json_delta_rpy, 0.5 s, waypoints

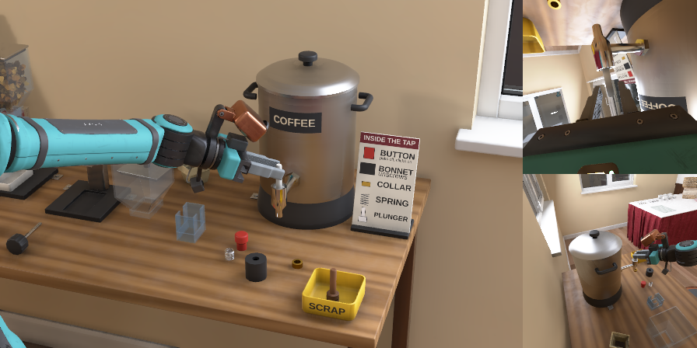R 431 -408 988, 29 -88 -38, 95 31 1, 30. Base. Camera -1035 -530 1731, 89 9 -46, 9 -100 -2

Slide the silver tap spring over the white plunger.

{"arm": {"position": {"x": -1.1, "y": 2.2, "z": 28.2}, "rotation": {"roll": 1.4, "pitch": 1.2, "yaw": 1.0}, "grip": 0.31}, "base": {"forward": 0.0, "left": 0.1, "turn_left": 0.0}}
